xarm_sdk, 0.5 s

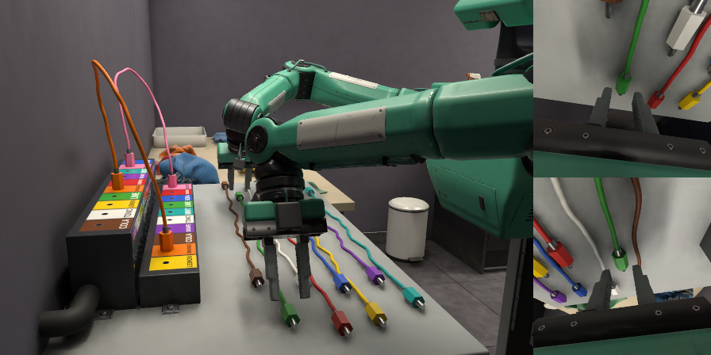R 603 -250 43, -1 -48 -88, 100 0 -1, 29. L 600 329 42, 0 47 -88, -100 0 0, 29. Base. Camera 727 880 335, -16 -96 -23, -99 17 0
right.set_servo_cartesian([603.1, -250.3, 43.0, -179.6, 28.8, 90.1])
right.set_gripper_position(228)
left.set_servo_cartesian([600.0, 328.9, 41.7, 179.9, 28.2, -90.0])
left.set_gripper_position(228)
base.move(0.0, 0.0, 0.0)

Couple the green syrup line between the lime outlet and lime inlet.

right.set_servo_cartesian([603.8, -249.5, 41.5, -179.7, 28.7, 90.0])
left.set_servo_cartesian([600.0, 329.3, 41.7, 179.9, 28.1, -90.0])
